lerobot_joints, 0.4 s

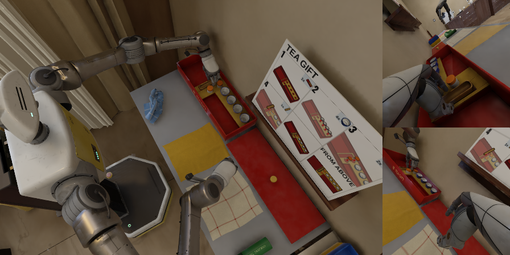R joints 33 88 -58 136 25 -40 66, 540 -307 183, 16 6 -99, 92 34 17, 35, tips 13 16 134, 16 86 136, 7 47 80, -11 43 71. L joints 64 30 -50 42 107 -73 -79, 759 172 54, 0 -12 -99, -1 99 -12, 19, tips 15 -26 134, 16 -75 136, 7 -47 79, -10 -43 71. Torso joints 760. Base. Camera 364 -469 1169, 14 37 -92, 88 -48 -6
{"right_j1.pos": 32.5, "right_j2.pos": 87.9, "right_j3.pos": -58.0, "right_j4.pos": 135.7, "right_j5.pos": 25.3, "right_j6.pos": -40.1, "right_j7.pos": 66.0, "right_grip.pos": 33, "right_thumb_x.pos": 12.8, "right_thumb_y.pos": 15.6, "right_thumb_z.pos": 134.1, "right_index_x.pos": 16.4, "right_index_y.pos": 85.8, "right_index_z.pos": 135.7, "right_middle_x.pos": 6.8, "right_middle_y.pos": 47.0, "right_middle_z.pos": 79.9, "right_ring_x.pos": -10.8, "right_ring_y.pos": 43.4, "right_ring_z.pos": 71.1, "left_j1.pos": 63.6, "left_j2.pos": 29.8, "left_j3.pos": -49.7, "left_j4.pos": 41.7, "left_j5.pos": 107.5, "left_j6.pos": -72.7, "left_j7.pos": -79.4, "left_grip.pos": 19, "left_thumb_x.pos": 14.5, "left_thumb_y.pos": -25.7, "left_thumb_z.pos": 133.8, "left_index_x.pos": 16.5, "left_index_y.pos": -75.3, "left_index_z.pos": 135.6, "left_middle_x.pos": 7.2, "left_middle_y.pos": -47.0, "left_middle_z.pos": 79.5, "left_ring_x.pos": -10.5, "left_ring_y.pos": -43.4, "left_ring_z.pos": 71.1, "t1.pos": 760.1, "forward.pos": 0.0, "left.pos": 0.0, "turn_left.pos": 0.0}

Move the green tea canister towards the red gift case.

{"right_j1.pos": 32.5, "right_j2.pos": 87.9, "right_j3.pos": -58.0, "right_j4.pos": 135.7, "right_j5.pos": 25.3, "right_j6.pos": -40.1, "right_j7.pos": 66.0, "right_grip.pos": 33, "right_thumb_x.pos": 13.3, "right_thumb_y.pos": 15.6, "right_thumb_z.pos": 134.2, "right_index_x.pos": 16.4, "right_index_y.pos": 86.2, "right_index_z.pos": 135.7, "right_middle_x.pos": 6.8, "right_middle_y.pos": 47.8, "right_middle_z.pos": 79.2, "right_ring_x.pos": -10.8, "right_ring_y.pos": 43.3, "right_ring_z.pos": 70.9, "left_j1.pos": 63.1, "left_j2.pos": 33.7, "left_j3.pos": -49.6, "left_j4.pos": 49.5, "left_j5.pos": 107.5, "left_j6.pos": -72.7, "left_j7.pos": -74.4, "left_grip.pos": 19, "left_thumb_x.pos": 13.9, "left_thumb_y.pos": -25.9, "left_thumb_z.pos": 133.7, "left_index_x.pos": 16.4, "left_index_y.pos": -75.0, "left_index_z.pos": 135.6, "left_middle_x.pos": 7.1, "left_middle_y.pos": -47.1, "left_middle_z.pos": 79.3, "left_ring_x.pos": -10.5, "left_ring_y.pos": -43.4, "left_ring_z.pos": 71.2, "t1.pos": 760.0, "forward.pos": 0.0, "left.pos": 0.2, "turn_left.pos": 0.0}
